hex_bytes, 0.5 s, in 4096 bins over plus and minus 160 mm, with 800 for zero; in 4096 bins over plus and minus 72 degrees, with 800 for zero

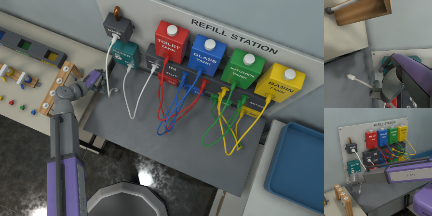R -253 1140 413, 66 75 -1, 9 -6 99, 10, tips 18 27 104, 18 68 105, 6 36 87, -9 32 78, -19 32 70. Base. Camera 2017, -1 97 25, 100 1 0

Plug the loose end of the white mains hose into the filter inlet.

A367D4ACA8047FA7D5E53800800800800800800800800800800800800800800800800800800
